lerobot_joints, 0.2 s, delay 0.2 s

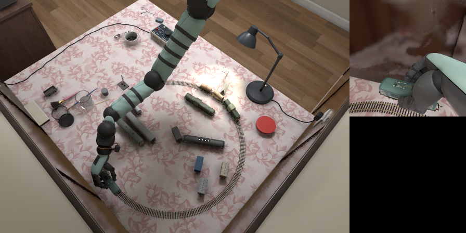R joints 37 39 53 -39 -37 50, 675 -270 108, 42 45 -79, 81 -58 10, 29, tips 15 23 124, 22 68 126, 5 67 125, -13 67 122, -32 65 109. Torso joints 325. Base. Camera 865 50 1191, -46 -8 -88, -19 98 1
{"j1.pos": 37.1, "j2.pos": 39.3, "j3.pos": 53.2, "j4.pos": -39.4, "j5.pos": -36.5, "j6.pos": 49.7, "grip.pos": 30, "thumb_x.pos": 14.8, "thumb_y.pos": 23.2, "thumb_z.pos": 124.4, "index_x.pos": 22.3, "index_y.pos": 67.6, "index_z.pos": 126.0, "middle_x.pos": 5.0, "middle_y.pos": 67.3, "middle_z.pos": 125.5, "ring_x.pos": -12.5, "ring_y.pos": 66.5, "ring_z.pos": 121.6, "little_x.pos": -31.8, "little_y.pos": 64.9, "little_z.pos": 109.1, "t1.pos": 325.2, "forward.pos": 0.0, "left.pos": 0.0, "turn_left.pos": 0.0}

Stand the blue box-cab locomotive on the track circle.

{"j1.pos": 37.1, "j2.pos": 39.3, "j3.pos": 53.4, "j4.pos": -39.3, "j5.pos": -36.7, "j6.pos": 49.7, "grip.pos": 15, "thumb_x.pos": 16.0, "thumb_y.pos": 39.8, "thumb_z.pos": 120.4, "index_x.pos": 21.4, "index_y.pos": 58.7, "index_z.pos": 123.8, "middle_x.pos": 5.0, "middle_y.pos": 63.6, "middle_z.pos": 124.4, "ring_x.pos": -12.6, "ring_y.pos": 64.6, "ring_z.pos": 121.5, "little_x.pos": -32.7, "little_y.pos": 64.1, "little_z.pos": 109.1, "t1.pos": 325.3, "forward.pos": 2.6, "left.pos": -1.9, "turn_left.pos": -0.3}
